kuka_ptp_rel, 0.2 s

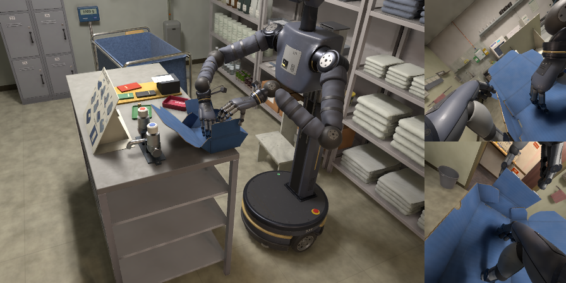R joints 64 25 -77 84 83 -55 -29, 537 6 866, 1 0 -100, 17 98 0, 82, tips 15 -1 125, 21 95 125, 3 96 124, -13 96 122, -28 96 106. L joints 32 43 -43 134 8 -79 53, 517 151 998, 43 -5 -90, -89 10 -43, 95, tips 17 13 122, 21 -97 125, 4 -96 125, -13 -97 122, -28 -97 106. Torso joints 708. Base. Camera 1153 1306 1748, -36 -75 -55, -91 42 2

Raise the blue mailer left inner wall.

R: PTP_REL {A1 0.02, A2 -0.01, A3 -0.03, A4 0.06, A5 -0.09, A6 0.00, A7 0.12}
L: PTP_REL {A1 2.40, A2 4.87, A3 4.79, A4 -1.20, A5 12.15, A6 -0.17, A7 -3.03}
L: GRIP(88.0)
L: SET_thumb({thumb_x -0.4, thumb_y -5.0, thumb_z 1.2})
